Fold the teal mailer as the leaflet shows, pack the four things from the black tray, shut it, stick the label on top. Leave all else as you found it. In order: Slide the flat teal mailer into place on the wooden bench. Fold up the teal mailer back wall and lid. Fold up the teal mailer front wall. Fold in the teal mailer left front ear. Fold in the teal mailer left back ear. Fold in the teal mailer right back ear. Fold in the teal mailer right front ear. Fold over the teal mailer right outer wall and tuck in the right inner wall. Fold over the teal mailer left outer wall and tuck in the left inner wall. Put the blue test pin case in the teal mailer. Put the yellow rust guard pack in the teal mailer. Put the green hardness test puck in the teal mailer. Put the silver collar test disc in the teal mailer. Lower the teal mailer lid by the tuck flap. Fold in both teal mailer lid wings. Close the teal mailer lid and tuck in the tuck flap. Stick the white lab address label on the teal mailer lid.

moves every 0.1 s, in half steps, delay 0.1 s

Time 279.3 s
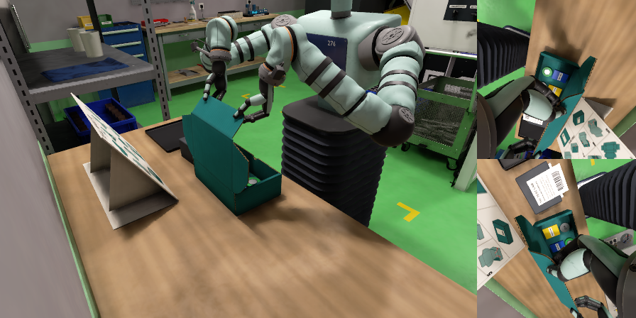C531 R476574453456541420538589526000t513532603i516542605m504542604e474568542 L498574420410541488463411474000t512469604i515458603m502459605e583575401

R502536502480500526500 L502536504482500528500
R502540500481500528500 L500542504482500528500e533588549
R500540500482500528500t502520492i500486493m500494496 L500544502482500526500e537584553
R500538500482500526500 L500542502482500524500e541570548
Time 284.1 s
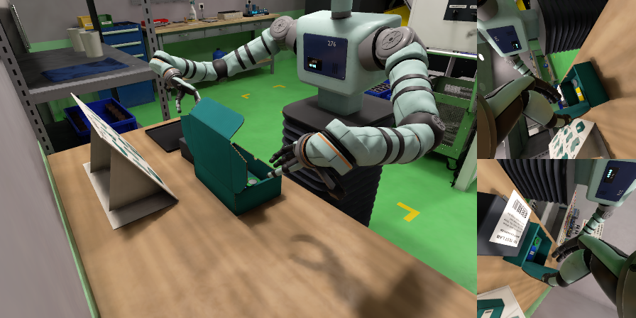C531 R452592480498564423600499497035t513515605i518563606m504563605e475581563 L515592389428564525467501405035t513485604i518437606m503437605e594576397

R500506456 L457506518498506500500
R521508466 L475508532
R527510469500500502500 L481510536
R523512472 L483512532
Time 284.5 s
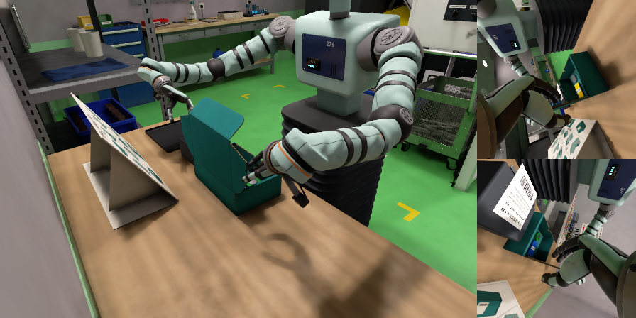C531 R450595468502564423600500503035t513515605i518563606m504563605e475578551 L503594392429564530462501408035t513485604i518437606m503437605e582573400

R512508483 L488508519
hold
R502496500 L500496504
hold
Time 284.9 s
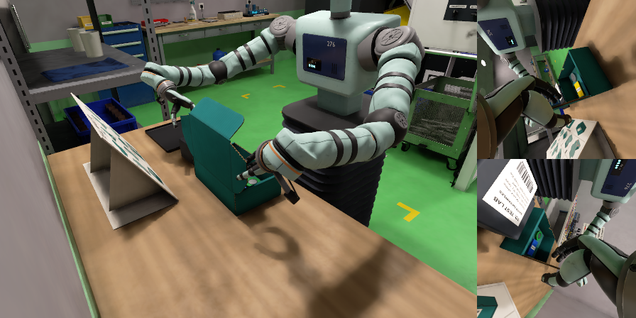C531 R453597464502564424600500503035t513515605i518563606m504563605e476579548 L501597395429565529462500407035t513485604i518437606m503437605e580575402

hold
hold
R502496504 L504496502
hold
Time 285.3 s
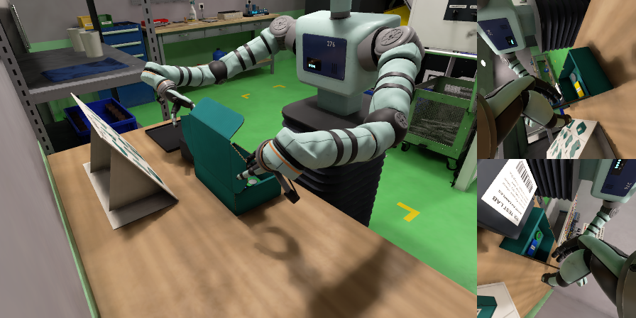C531 R453597464502564424600500503035t513515605i518563606m504563605e476579548 L501596396429564529462500407035t513485604i518437606m503437605e581575402

hold
Rt500504500i500496500m500498500 L502496504t500497500i500504500m500503500
Rt500506500i500494500m500495500 Lt500495500i500506500m500505500
Ri500494500 Li500506500m500505500
Rt500505500i500494500m500495500 Lt500496500i500506500m500505500
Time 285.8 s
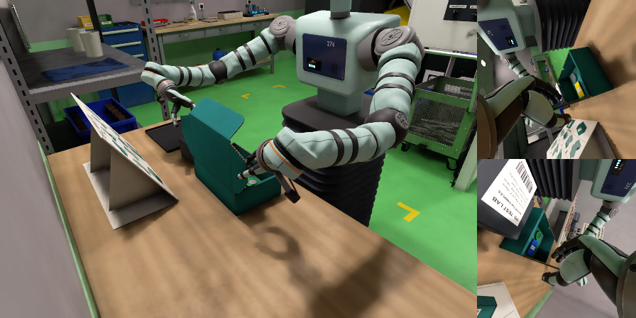C531 R453596464502564423600500503030t513518605i518560606m504561605e476579548 L501596396429564529462500407030t513483604i518440606m503439605e581576402

Rt500505500i500494500m500495500 Lt500496500i500506500m500505500
Rt500505500i500494500 Lt500496500i500506500m500505500
Rt500505499i500494499m500495500 Lt500496500i500506500m500505500
Rt500505499i500494499m500495500 Lt500496500i500506500m500505500
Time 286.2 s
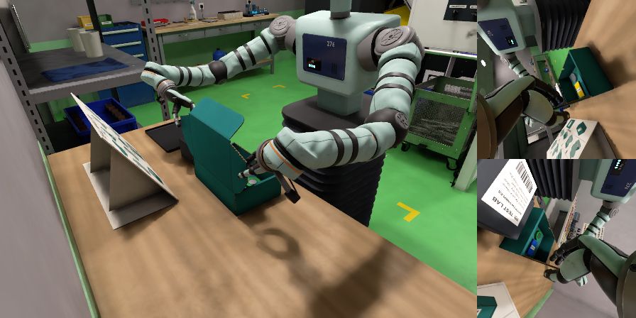C531 R453596464502564424600500503017t513524605i518553606m504555605e476579548 L501596396429564529462500407019t513478604i518448606m503446605e581576402

Rt500505500i500495500m500495500 Lt500496500i500507500m500505500
Ri500496500m500495500 Lt499496500i500507500m500506500
Rt500504500i500496500m500495500 Lt499495500m500501499
Rt500501500i500496500m500499500 Lt500497500m500499499
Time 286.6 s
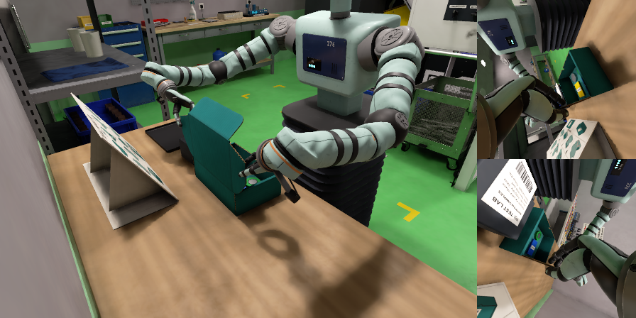C531 R453596464502564423600500503007t513529605i518547605m504550605e476579548 L501596396429564529462500407008t513474605i518455606m503451606e581576402

Rt501510497i499495498m500497498 Lt501492497i499506497m500504498
Rt502519492i499491495m500494496 Lt502484494i498512495m500507498
Rt503524489i499488493m500492496 Lt503478490i498516492m500510496
Rt503521490i499487493m500492496
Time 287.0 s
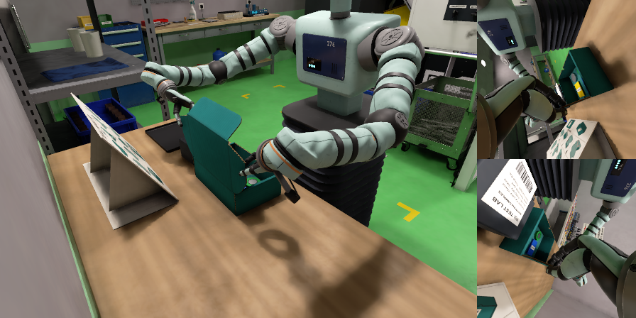C531 R453596464503564424600500503002t513532604i518543605m504549605e476579548 L501596396429564529462500408003t513470604i517458605m503452605e581576402

Rm500491496 Lt503479491i500516492
Ri497488494 Li499515493
Lt504479491
hold
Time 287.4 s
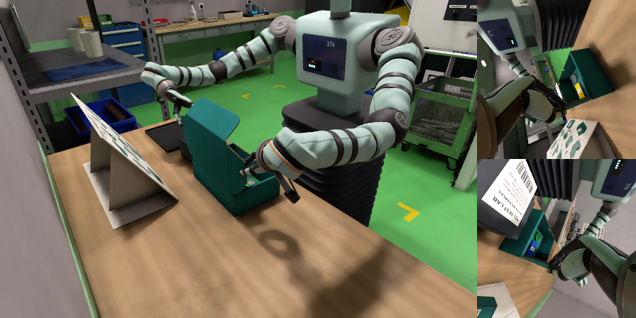C531 R453597464503564424600500503000t511533603i514543604m503548604e476579548 L501596396429564529462500408000t512470604i517460605m503454605e581575402

hold
hold
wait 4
R523500512500516500500 L518500518498484500500
R542502522500530500500 L535502533498470500500
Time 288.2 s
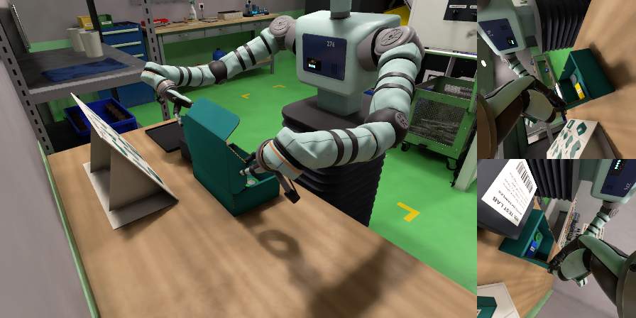C531 R454597464501565424600500502000t511533603i514542604m503547604e476579548 L501596396429565528463500407000t512470604i517460605m503454604e581575402

R548502524498534500500 L538504537500466502500e576568513
R544502516496534500500e533554547 L529504535502466504500
R539504508494532501500e537552535 L523506534503466506500
R538508502490532501500 L517510537501468508500
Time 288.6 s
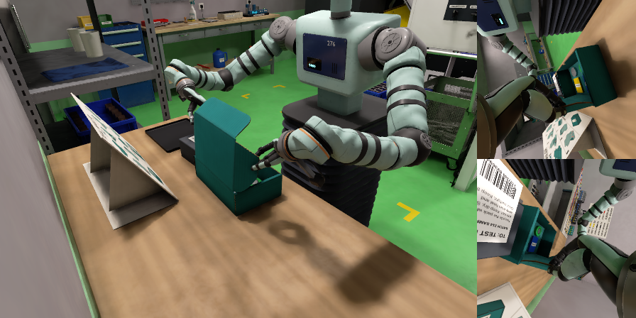C531 R463598469481563425597501476000t510532603i515541603m503547604e482591562 L508597403423563508489499401000t512470604i517461605m503455604e598589404

R540508496488530503500 L510510541501470512500
R543508490486528505500t506522491i502489495m501495498 L506510544499470514500
R540508480487528507500 L498510544499470516500
R538508474487530507500 L490510545499472516500m501503499
